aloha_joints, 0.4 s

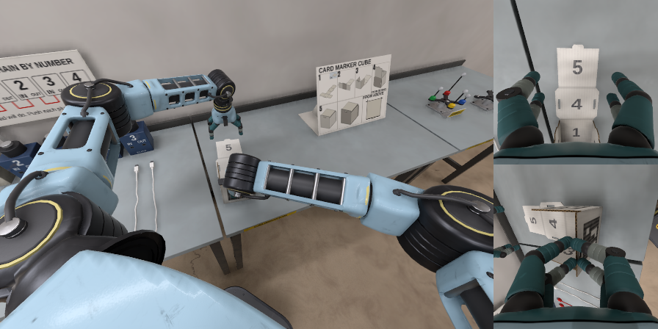R joints 83 -13 -98 88 -125 69 68, 386 227 128, 39 34 -86, -65 -56 -52, 0, tips 19 -11 131, 19 0 124, -19 10 130, -19 -6 130. L joints 90 56 -101 77 -100 73 -25, 578 402 120, 19 15 -97, 66 -75 1, 102, tips 18 59 131, 19 -59 131, -19 -59 131, -19 59 131. Torso joints 705. Base. Head 30 50. Camera 119 40 601, 56 32 -77, 50 -87 0
[1.575, 0.981, -1.761, 1.349, -1.746, 1.273, -0.428, 0.91, 0.018, 0.059, 0.131, 0.019, -0.059, 0.131, -0.019, -0.059, 0.131, -0.019, 0.059, 0.131, 1.454, -0.220, -1.718, 1.532, -2.184, 1.204, 1.181, 0.00, 0.019, -0.011, 0.131, 0.019, 0.000, 0.124, -0.019, 0.010, 0.130, -0.019, -0.006, 0.130, 0.705, 0.000, 0.000, 0.000, 0.523, 0.872]

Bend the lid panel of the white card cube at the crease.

[1.423, 0.755, -1.751, 0.880, -1.708, 1.112, -0.642, 0.91, 0.018, 0.059, 0.131, 0.019, -0.059, 0.131, -0.019, -0.059, 0.131, -0.019, 0.059, 0.131, 1.447, -0.220, -1.724, 1.525, -2.186, 1.196, 1.180, 0.03, 0.019, -0.009, 0.130, 0.019, 0.011, 0.129, -0.019, 0.010, 0.130, -0.019, -0.004, 0.129, 0.705, 0.000, 0.000, 0.000, 0.522, 0.872]
